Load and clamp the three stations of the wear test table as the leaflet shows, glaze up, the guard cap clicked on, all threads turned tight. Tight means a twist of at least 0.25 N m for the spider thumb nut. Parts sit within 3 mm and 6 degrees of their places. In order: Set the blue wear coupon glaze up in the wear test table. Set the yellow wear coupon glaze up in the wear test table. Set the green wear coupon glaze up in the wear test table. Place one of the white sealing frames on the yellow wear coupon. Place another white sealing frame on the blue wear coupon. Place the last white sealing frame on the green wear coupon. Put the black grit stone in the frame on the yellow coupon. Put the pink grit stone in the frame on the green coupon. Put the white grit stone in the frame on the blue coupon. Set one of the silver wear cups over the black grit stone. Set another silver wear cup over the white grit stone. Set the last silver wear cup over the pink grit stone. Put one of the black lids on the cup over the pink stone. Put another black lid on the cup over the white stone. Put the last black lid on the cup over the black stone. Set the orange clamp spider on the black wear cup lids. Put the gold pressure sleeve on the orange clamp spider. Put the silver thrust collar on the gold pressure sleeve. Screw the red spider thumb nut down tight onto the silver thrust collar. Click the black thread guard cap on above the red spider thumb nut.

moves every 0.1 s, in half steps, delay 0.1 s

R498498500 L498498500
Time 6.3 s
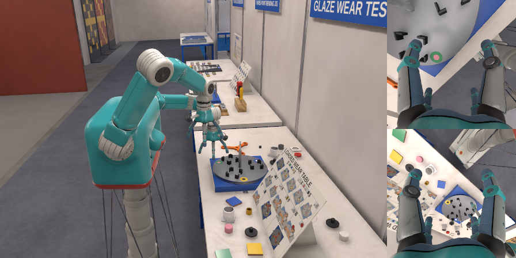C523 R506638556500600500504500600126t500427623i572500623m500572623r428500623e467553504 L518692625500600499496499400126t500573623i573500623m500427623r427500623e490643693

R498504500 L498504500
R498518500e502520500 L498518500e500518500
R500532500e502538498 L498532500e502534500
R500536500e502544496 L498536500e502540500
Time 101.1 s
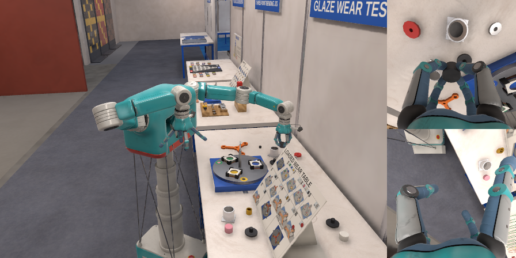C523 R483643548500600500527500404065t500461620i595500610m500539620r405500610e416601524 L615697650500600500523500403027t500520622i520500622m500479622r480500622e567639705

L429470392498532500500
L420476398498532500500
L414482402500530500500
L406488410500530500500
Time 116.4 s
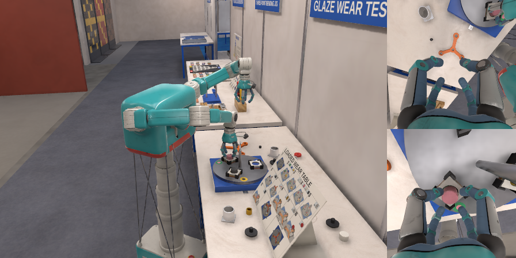C523 R540699637500600500416500446044t500471623i529500623m500529623r471500623e500623580 L567643686500600500476500403045t500530624i529500623m500471623r470500623e556612754

R452418427 L537494447500412498500e519484446
R448420421500500502500 L535494449500412498500e517490448
R446426417 L535496451500412498500
R444430413 L535496451500412498500
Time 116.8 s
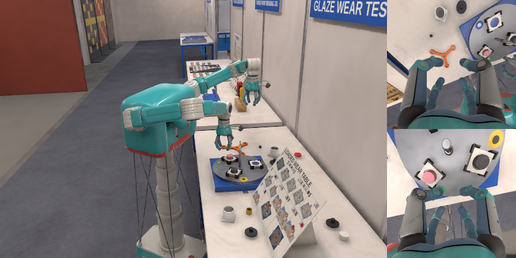C523 R530681621501600500416500446044t500471623i529500623m500529623r471500623e492609563 L576642674500600500539501408045t500530624i529500623m500471623r470500623e560608742

R442432411 L537494451498410498500
R442436411 L537494449498410498500
R440442411 L539494445500412498500
R440444407 L539496445500418498500
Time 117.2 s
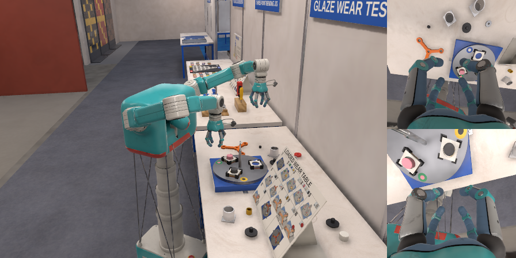C523 R518667602501600500416500446044t500471623i529500623m500529623r471500623e475601545 L584641663500600500588500453045t500530624i529500623m500471623r470500623e563607730

R440446405 L535496449500432498500
R438450407e393486447 L527496461500452498500
R438452407e389490455 L514496482500476498500
R436454402500500502500e387500463
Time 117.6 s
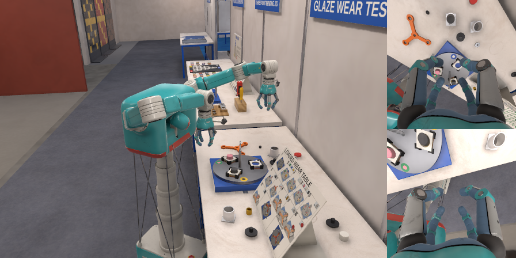C523 R505656581500600500416500446044t500471623i529500623m500529623r471500623e453597531 L592641652500600500600500502045t500530624i529500623m500471623r470500623e564606716

R436458402e389506471 L498498502
R438462407e396508482
R446468415
R454474427
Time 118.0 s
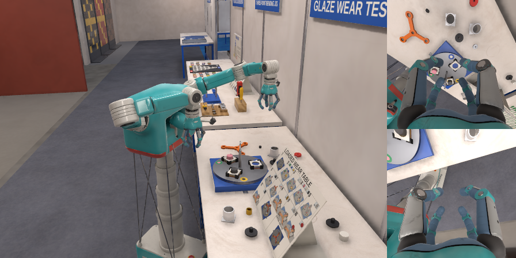C523 R492647560500600500416500446044t500471623i529500623m500529623r471500623e429598525 L593641651500600500600500505045t500530624i529500623m500471623r470500623e564606715

R465480447
R477484465500500500500
R488490484
hold
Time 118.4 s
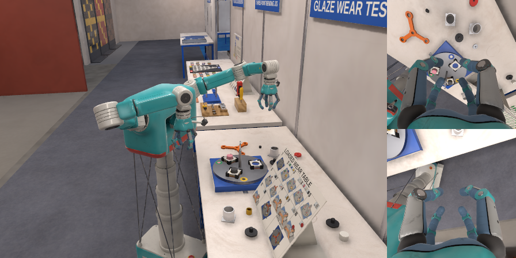C523 R484643547500600500416500446044t500471623i529500623m500529623r471500623e416600524 L593641651500600500600500505045t500530624i529500623m500471623r470500623e564606715

hold
hold
B499500496
B496500487
